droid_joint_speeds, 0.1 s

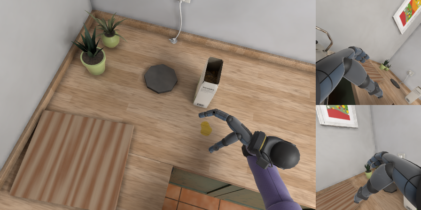R joints 33 58 42 140 53 -103 78, 372 -453 383, 82 27 -51, 49 -79 37, 83, tips 17 -11 104, 26 92 107, 7 92 107. L joints 39 28 -14 121 71 -56 66, 485 96 263, -6 -98 -18, -99 8 -12, 83, tips 17 11 104, 26 -92 107, 7 -92 107. Torso joints 364. Camera 481 -194 1015, 8 -42 -90, -96 -27 5

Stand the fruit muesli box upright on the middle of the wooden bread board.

[0.05, 0.42, -0.23, -0.19, 0.18, -0.06, -0.23, 0.00, 0.000, 0.000, 0.000, 0.000, 0.000, 0.000, 0.000, 0.000, 0.000, 0.01, -0.01, -0.01, -0.01, 0.00, 0.00, 0.00, 0.00, 0.000, 0.000, 0.000, 0.000, 0.000, 0.000, 0.000, 0.000, 0.000, 0.000]
